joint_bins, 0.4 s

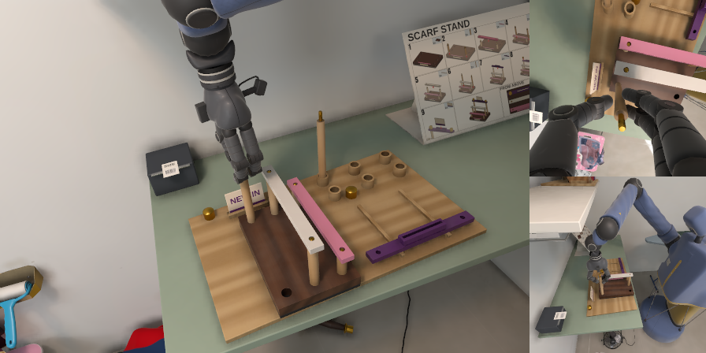R joints 135 -1 -111 91 -70 45 -17, 672 195 187, -1 -4 -100, -96 -30 2, 14, tips 0 -19 176, 15 16 178, -15 19 178. Torso joints 421. Base. Camera 90 203 607, 78 -7 -62, -19 -97 -12

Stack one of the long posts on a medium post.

146 125 122 126 134 136 128 28 128 128 128 128 129 128 128 128 128 128 128 128 128
